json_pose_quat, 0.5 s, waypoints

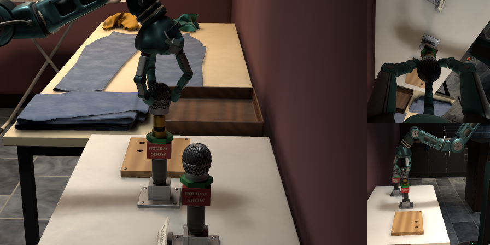R 564 -162 239, 0 0 -100, -86 50 0, 45, tips 0 -30 152, 27 16 152, -27 16 152. Base. Camera 157 -1304 605, 35 87 -33, 93 -37 1
{"arm": {"position": [0.564, -0.162, 0.239], "rotation": [0.002, -0.498, 0.867, 0.001], "gripper": 0.045, "thumb": [0.000, -0.030, 0.152], "index": [0.027, 0.016, 0.152], "middle": [-0.027, 0.016, 0.152]}, "base": [0.000, 0.000, 0.000]}

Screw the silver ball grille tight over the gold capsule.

{"arm": {"position": [0.564, -0.161, 0.232], "rotation": [0.001, -0.498, 0.867, 0.000], "gripper": 0.030, "thumb": [0.000, -0.019, 0.148], "index": [0.014, 0.008, 0.147], "middle": [-0.012, 0.007, 0.146]}}
